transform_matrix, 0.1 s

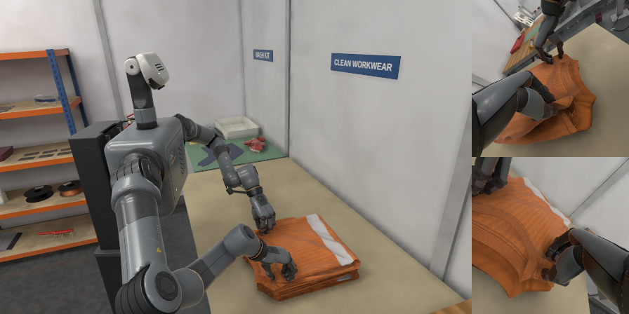R 438 -135 80, 10 2 -100, 95 29 10, 25, tips 17 26 123, 25 67 124, 6 68 124, -14 66 121. L 396 57 108, 0 0 -100, -56 83 0, 0, tips 16 -37 125, 24 -53 126, 6 -54 126, -13 -48 121. Base. Camera 358 -856 791, -4 92 -38, 100 2 -6
right matrix: -0.295 0.951 0.096 0.438 0.956 0.294 0.021 -0.135 -0.008 0.098 -0.995 0.080; gripper: 0.025; thumb: 0.017 0.026 0.123; index: 0.025 0.067 0.124; middle: 0.006 0.068 0.124; ring: -0.014 0.066 0.121
left matrix: -0.832 -0.555 -0.004 0.396 -0.555 0.832 -0.004 0.057 0.006 -0.001 -1.000 0.108; gripper: 0.000; thumb: 0.016 -0.037 0.125; index: 0.024 -0.053 0.126; middle: 0.006 -0.054 0.126; ring: -0.013 -0.048 0.121
base: 0.000 0.000 0.000

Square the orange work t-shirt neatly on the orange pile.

right matrix: -0.286 0.952 0.109 0.436 0.958 0.286 0.020 -0.136 -0.012 0.111 -0.994 0.078; gripper: 0.014; thumb: 0.018 0.033 0.122; index: 0.025 0.063 0.124; middle: 0.006 0.067 0.124; ring: -0.014 0.063 0.121
left matrix: -0.836 -0.548 0.003 0.393 -0.548 0.836 -0.021 0.057 0.009 -0.019 -1.000 0.108; thumb: 0.018 -0.054 0.119; index: 0.023 -0.042 0.121; middle: 0.006 -0.048 0.123; ring: -0.012 -0.047 0.121
